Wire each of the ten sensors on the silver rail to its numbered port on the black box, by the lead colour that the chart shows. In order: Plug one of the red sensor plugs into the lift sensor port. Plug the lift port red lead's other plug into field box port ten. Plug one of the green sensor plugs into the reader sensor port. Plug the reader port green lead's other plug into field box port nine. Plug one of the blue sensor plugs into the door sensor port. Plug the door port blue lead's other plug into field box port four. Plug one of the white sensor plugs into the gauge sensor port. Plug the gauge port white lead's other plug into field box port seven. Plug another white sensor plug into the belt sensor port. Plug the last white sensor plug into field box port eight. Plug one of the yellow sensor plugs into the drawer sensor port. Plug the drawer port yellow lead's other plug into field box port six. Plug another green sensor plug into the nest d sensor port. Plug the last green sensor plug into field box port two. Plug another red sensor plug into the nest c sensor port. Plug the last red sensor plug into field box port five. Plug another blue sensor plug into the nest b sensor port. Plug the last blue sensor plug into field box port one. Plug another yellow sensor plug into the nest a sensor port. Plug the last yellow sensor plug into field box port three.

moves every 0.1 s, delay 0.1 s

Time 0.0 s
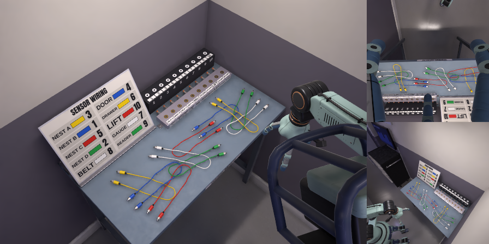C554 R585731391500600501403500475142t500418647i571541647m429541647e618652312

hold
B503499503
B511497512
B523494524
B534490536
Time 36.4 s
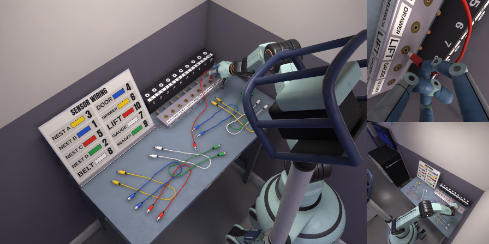C554 R535793539439563549456422544013t500528601i507494639m495497640e583689452

R501502500500500502500
R502504500501500503500
R502505500
R500504500
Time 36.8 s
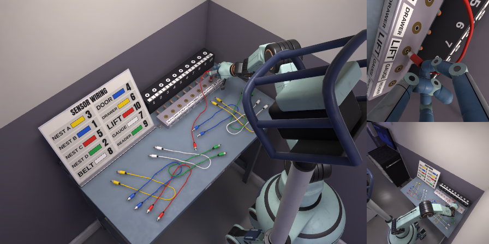C554 R536794539438561549458421544013t500528601i507494639m495497640e584689453

R500504499
R500505499t500500499
R501508499
R501510499
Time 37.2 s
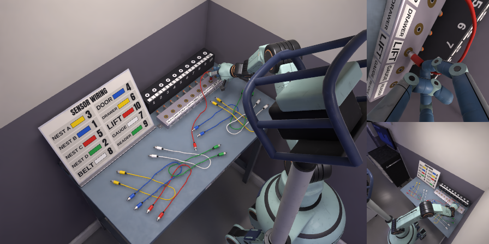C554 R536795539438560550458421544012t500528601i507494639m495497640e583690453

R501512499t500500501
R500513499t500500502i485494489m513497492
R500514499t500500502i485492488m513494491
R500514499
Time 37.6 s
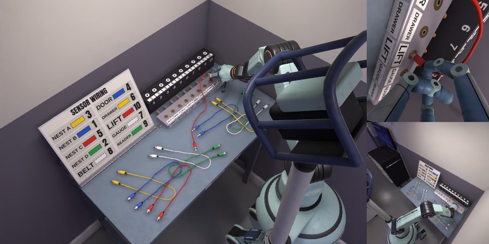C554 R536798539437560550458420543011t500528601i507498640m496501641e583692455

R501516499
R500518500
R500517500t500500498
hold
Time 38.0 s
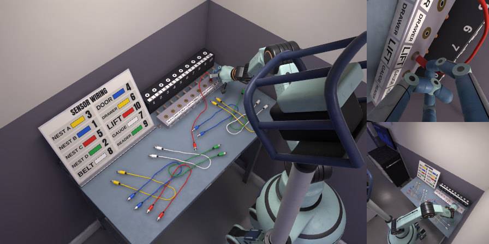C554 R537799538437559550459420543014t500528602i509501641m497506640e584693455

R498511500
R497507501
R497501502t500500501
R497496502t500500502
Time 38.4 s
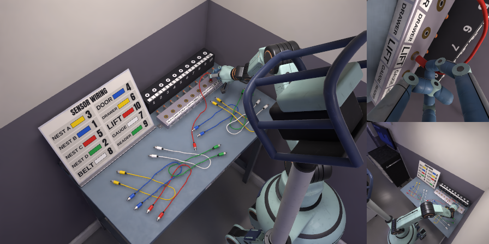C554 R537799539437560550458420543012t500528600i509498641m497504640e584693455

R498495501
R499496500
Ri483497489
Rt500500498m513498492
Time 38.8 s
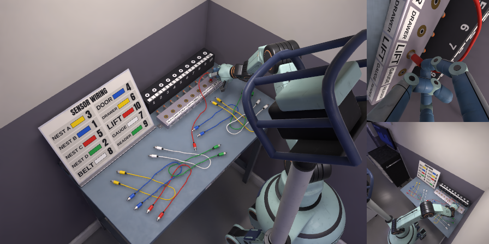C554 R536797539438561549458421544013t500528602i508492639m496497639e583691454

hold
hold
Ri484499489
hold
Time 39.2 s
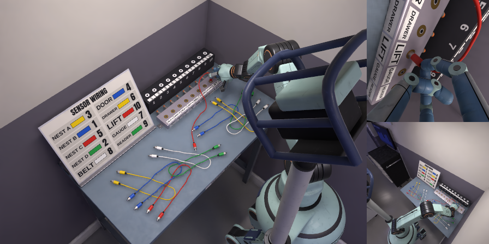C554 R536797539438561549458421544014t500528600i508492639m496497639e583691454

Rt500500501i500501501m498502503
Rt500500502i511506503m487507505
Ri510506502
Ri510507502m488508503
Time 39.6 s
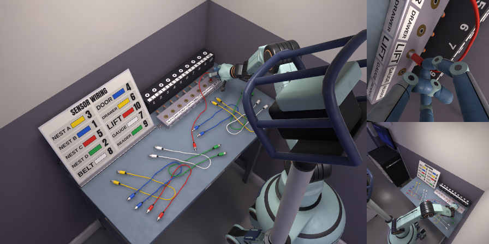C554 R536797539438561550458421544018t500528602i512494641m490500642e583691454

Ri506510504m494507503
Rt500500499i500509505m499505503
Rt500500498i498507504m501503502
R500500500i496504502m502501501
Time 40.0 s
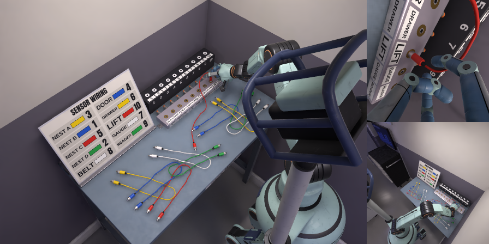C554 R536797539438561549458421544029t500528602i519505645m483508646e583691454

Rm502500500
hold
Rt500500501i499501500
Rt500500502
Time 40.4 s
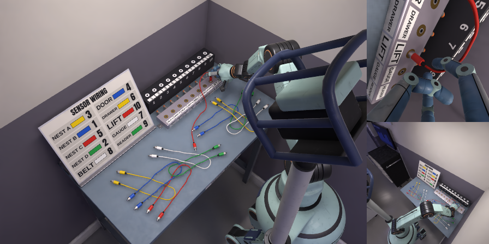C554 R536797539438561549458421544026t500528600i515508647m485508646e583691454

hold
hold
hold
R509495492
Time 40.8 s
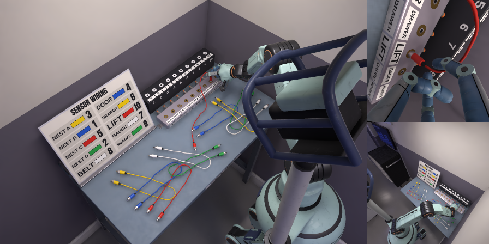C554 R536797539438561549458421544026t500528602i515509647m485508646e583691454

R518489483499500499500
R520485474492502495500
R516484467485505491500
R505487465482506489500
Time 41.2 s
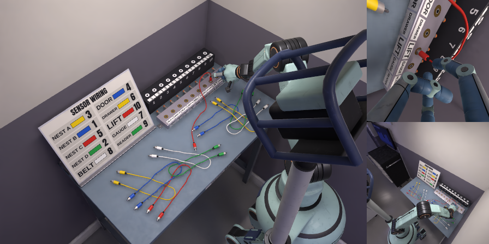C554 R543792531442567546455426551026t500528602i515509647m485508646e586684449

R495491465480506489500
R488494467480506488500
R485496467481506488500
R482497467481506488500
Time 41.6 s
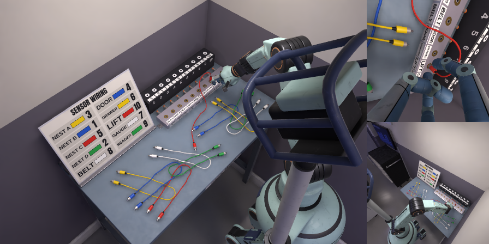C554 R541789515458586529450451572026t500528602i515509647m485508646e583674438

R478499463479506487500
R475500460478507486500
R473501460477508485500
R472503460477507485500
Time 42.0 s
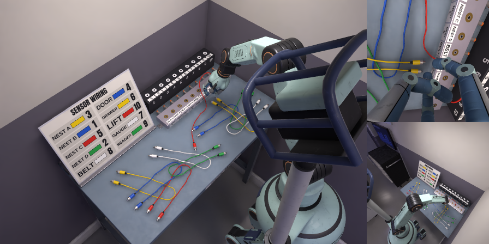C554 R533788500474596508452480585026t500528602i515509647m485508646e576673433

R472505460477507486500
R471507460477507486500
R471510460477507486500
R473513460478507487500
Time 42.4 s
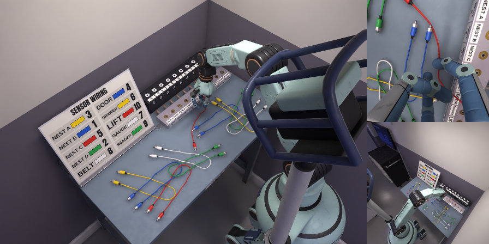C554 R520791479497596473463524590026t500528602i515509647m485508646e565681436

R476517460477508487500
R480520461478507488500
R488522468482506490500
R495522475487504493500
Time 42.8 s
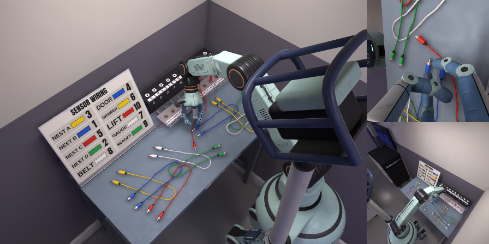C554 R512797463509584447478554582026t500528602i515509647m485508646e553696441

R500518483493502497500
R502513489
R501507494
hold
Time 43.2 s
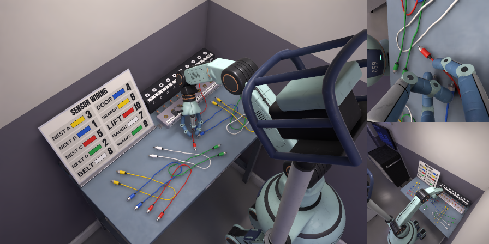C554 R512805454513576437485564575026t500528602i515509647m485508646e549703443

hold
hold
R500502497
R500505494500501500500
R500507493
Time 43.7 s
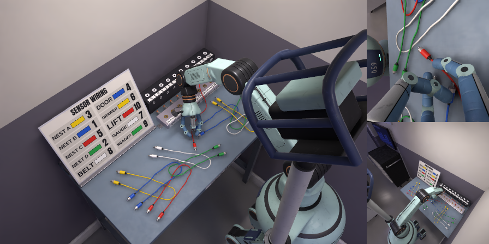C554 R511806453512577437485564575026t500528602i515509647m485508646e549703442

R501508492
R501509492
R501509493
R501508495
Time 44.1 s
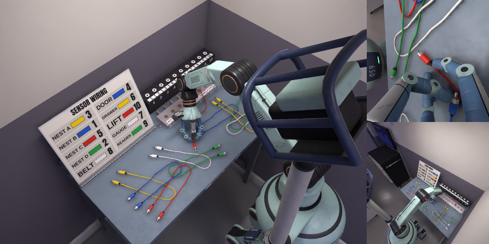C554 R512809450512576437486564575026t500528602i515509647m485508646e548703442

R500507497
R500507499
R500507500
Ri501503502m500504502
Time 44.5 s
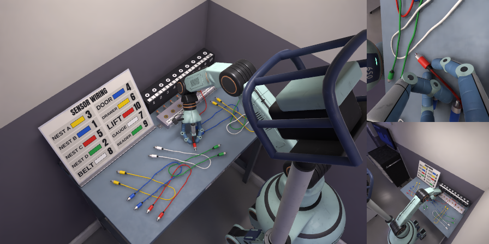C554 R512812448512577437486564575024t500528602i514507646m485506646e547704442

R501504499i502507503m500508503
Ri503511504m500512504
Ri504515505m499516504
Ri504518504m497519504
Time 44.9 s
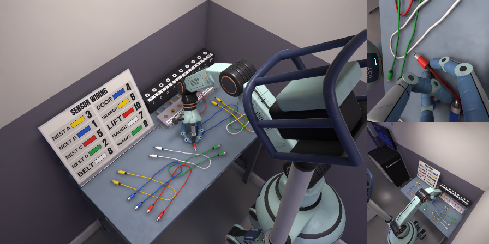C554 R512812449512577437486564575023t500528602i514505646m486505646e547704442

Ri504520504m495521503
Ri485498495m516498493
Ri482493490m518493490
hold
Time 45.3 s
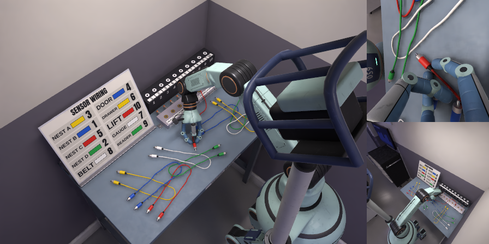C554 R512812448512576437486564575023t500528602i513507646m487508646e547704442

Ri490499494m510498494
Ri489501495m511500495
Rm511499495
Ri488500494m511498494
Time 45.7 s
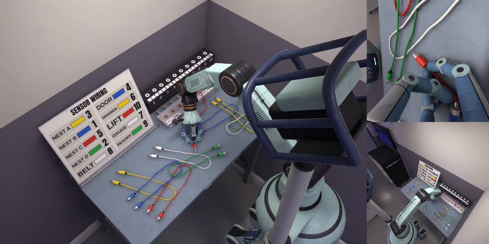C554 R512813448512577437486564575014t500528602i509502643m493503643e547705442

hold
hold
hold
hold
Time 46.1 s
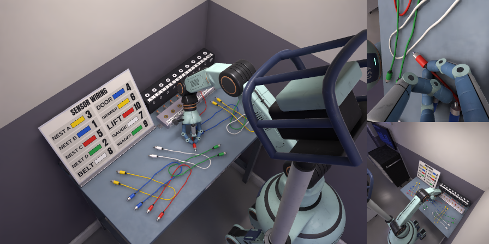C554 R512813448512577437486564575014t500528602i509502643m493503643e547705442

R500488500
R500473501502500500500
R502463510508501500500
R504460520515502501500
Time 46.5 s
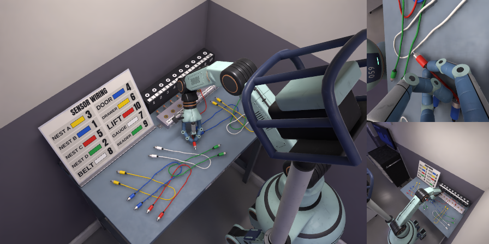C554 R512810448512577437486564576014t500528602i509502643m493503643e548700440

R505463531517502501500
R506469538517502500500
R506475543516502500500
R506477545516502501500
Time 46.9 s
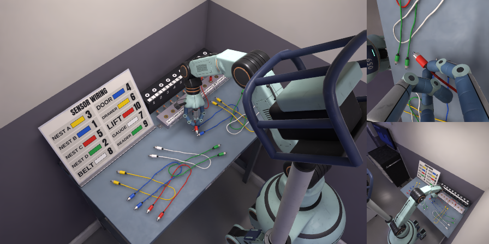C554 R514794459509589455487546588014t500528602i509502643m493503643e556686435

R507479545516502501500
R507480546516502500500
R507482547515501500500
R507484547515501500500
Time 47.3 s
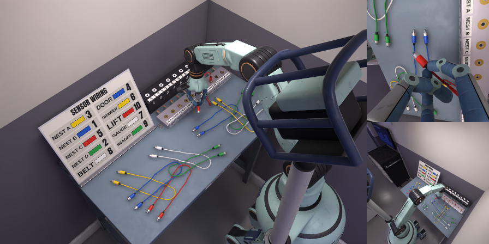C554 R517783483506598480491521597014t500528602i509502643m493503643e561682434

R507485547515502500500
R507485547515502501500
R507487547515502501500
R507488548515502500500
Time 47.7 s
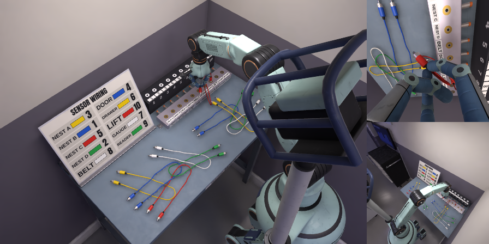C554 R519775504505600501493499600014t500528602i509502643m493503643e563683437

R507489549516501500500
R507489549516501501500
R507490549516502501500
R508492550516502500500
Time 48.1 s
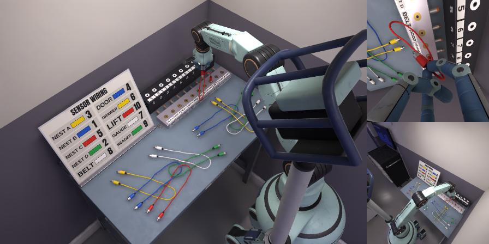C554 R522770526504597523496477597014t500528602i509502643m493503643e564686441

R507493550516502500500
R506495549517502501500
R507497549518502501500
R507500550519502501500
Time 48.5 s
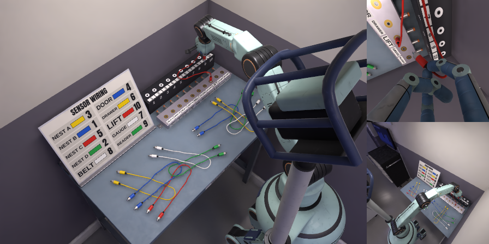C554 R525766548504589545499455589014t500528602i509502643m493503643e565692446

R507505550520502501500
R507511547521502501500
R505519533519502501500
R502526518515501500500
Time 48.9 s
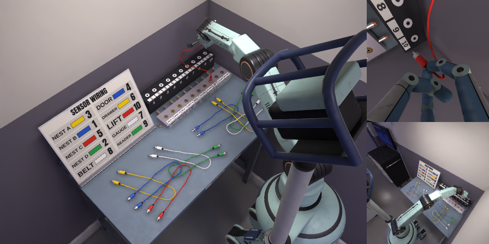C554 R529767570505574568503432574014t500528602i509502643m493503643e565701453

R499525506508500500500
R498519501
R499510500
R500504500501500500500
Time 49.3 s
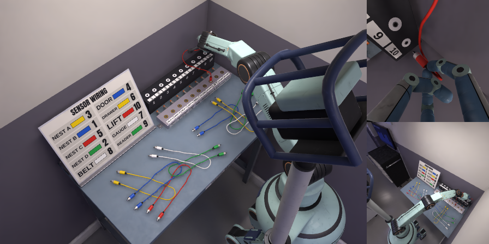C554 R529776575505564577504423564014t500528602i509502643m493503643e563706455

hold
hold
R500503500
R499506500499500499500
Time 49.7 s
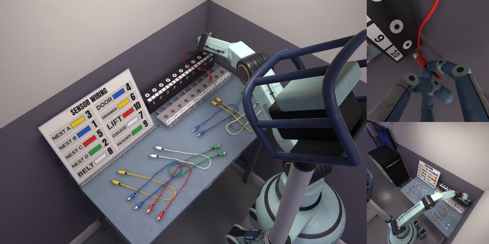C554 R529777575505563577504423563014t500528602i509502643m493503643e563706455

R499508501
R499508501499500499500
R499506501499500499500
R499504500
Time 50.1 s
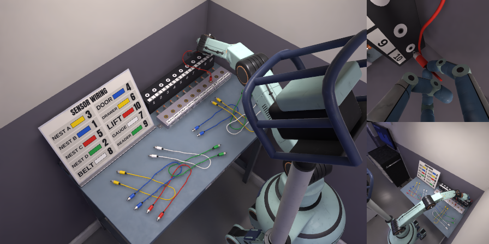C554 R529780576506564576503424564014t500528602i509502643m493503643e563708456

R499503500
hold
hold
hold
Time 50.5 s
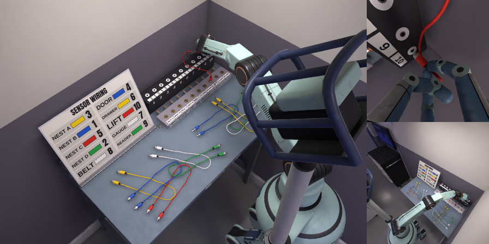C554 R528781576506565576503424565014t500528602i509502643m493503643e562710456

R501501500498500501500
R501502501497500502500
R501502501
R500503500
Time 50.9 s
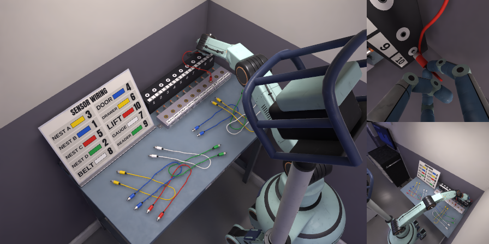C554 R529782576505567574504426567014t500528602i509502643m493503643e563710457

R500504499
R500506499
R500508499
R499510499
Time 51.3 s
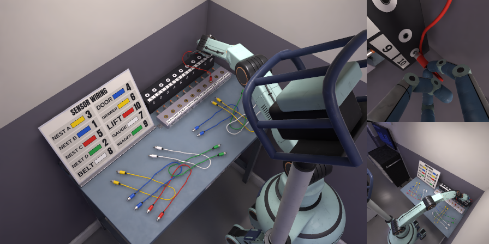C554 R529783576505567574504425567014t500528602i508504643m493504643e563710457

R499511499
R500512499
R500514499
R500516499
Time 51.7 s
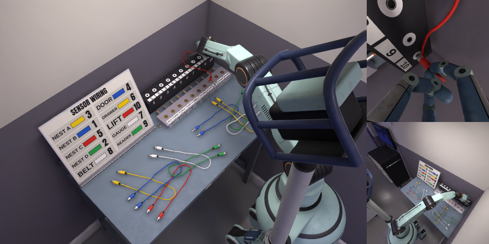C554 R528785575505566575504425566018t500528602i508509644m493508644e562711457

R500517499i489492493m512491492
R501519499i488491493m512490492
hold
hold
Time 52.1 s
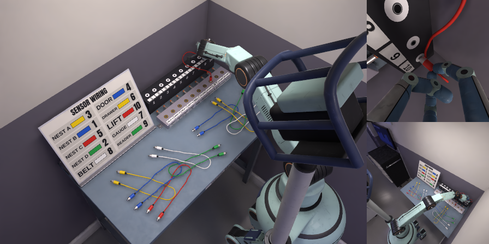C554 R528787575505565576504424565025t500528602i509514645m492514645e562712457

R501511501t500500498
R501507502
R501501503
R501496503
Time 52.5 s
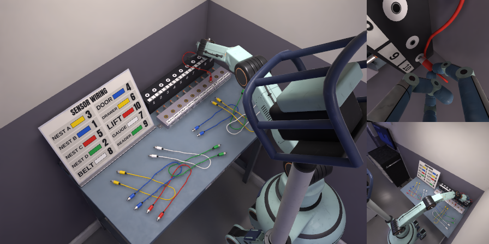C554 R528786575505566575504425566022t500528600i508512645m491511645e562712457

R500495502
R500496501t500500501m513494492
Rt500500502i486497492m514497492
R500499500i486498492m514498492
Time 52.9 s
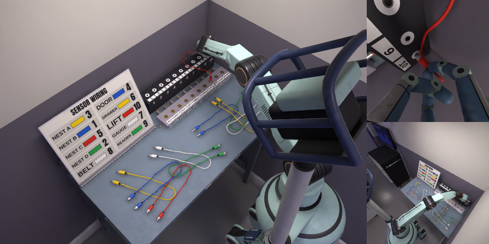C554 R529784576505567574504426567014t500528601i508505644m493504643e563711457

Ri485498491m514498492
Ri485497491m515497491
Rt500500499i484497491
R500497500
R500495500
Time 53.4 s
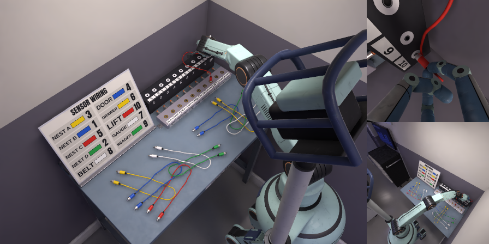C554 R528784576505567574504426567013t500528602i506504643m493503643e563711457

R500493500
R500493500
hold
hold
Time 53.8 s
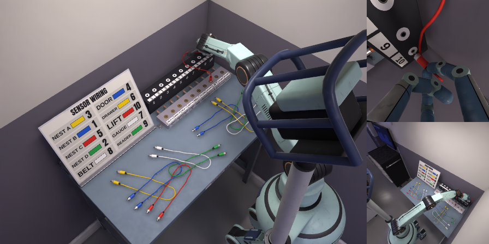C554 R528781576505567574504426567013t500528601i506504643m492503643e563710456

hold
hold
R500503498506500498500
R499505496511500497500
R497505496
